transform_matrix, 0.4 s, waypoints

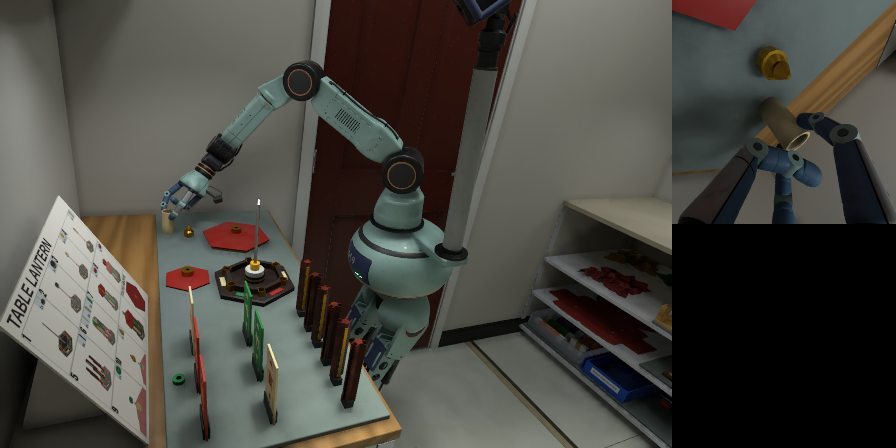R 607 -256 69, 61 25 -75, 69 29 66, 38, tips 0 28 103, 23 12 149, -23 12 149. Base. Camera 663 1006 626, -40 -82 -40, -92 38 13
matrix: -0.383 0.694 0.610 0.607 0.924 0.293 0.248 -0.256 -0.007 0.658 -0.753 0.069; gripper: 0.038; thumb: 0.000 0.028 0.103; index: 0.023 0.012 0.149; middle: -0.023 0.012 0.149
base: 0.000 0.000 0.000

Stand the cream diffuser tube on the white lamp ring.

matrix: -0.449 0.670 0.591 0.586 0.894 0.342 0.291 -0.240 -0.007 0.659 -0.753 0.112; gripper: 0.022; index: 0.013 0.008 0.146; middle: -0.013 0.008 0.146
